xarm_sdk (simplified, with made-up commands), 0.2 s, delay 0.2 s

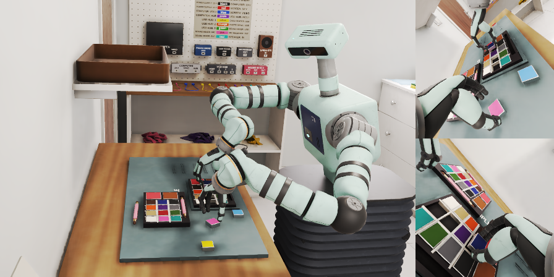R 500 81 49, 0 -1 -100, 100 0 0, 27, tips 13 18 105, 18 58 105, 3 57 105. L 514 297 48, 0 -1 -100, -48 88 -1, 46, tips 13 -10 104, 17 -69 106, 3 -68 105. Base. Camera 712 1386 626, -15 -94 -31, -99 14 5
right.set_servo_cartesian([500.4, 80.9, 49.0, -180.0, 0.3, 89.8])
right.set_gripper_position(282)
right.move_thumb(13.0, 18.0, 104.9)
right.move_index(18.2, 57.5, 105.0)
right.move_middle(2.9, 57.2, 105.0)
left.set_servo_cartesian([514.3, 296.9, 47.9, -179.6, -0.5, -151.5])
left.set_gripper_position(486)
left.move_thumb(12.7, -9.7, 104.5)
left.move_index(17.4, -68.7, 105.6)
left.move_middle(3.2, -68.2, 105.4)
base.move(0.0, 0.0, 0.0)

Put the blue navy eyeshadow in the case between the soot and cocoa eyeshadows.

right.set_servo_cartesian([500.0, 80.1, 49.4, -179.9, 0.3, 89.3])
right.set_gripper_position(129)
right.move_thumb(12.9, 22.9, 103.6)
right.move_index(18.1, 56.2, 105.0)
right.move_middle(3.0, 55.1, 104.6)
left.set_servo_cartesian([515.9, 301.2, 46.2, -179.9, -0.2, -153.4])
left.set_gripper_position(482)
left.move_thumb(12.7, -9.6, 104.6)
left.move_index(17.4, -68.9, 104.9)
left.move_middle(3.2, -69.1, 105.4)
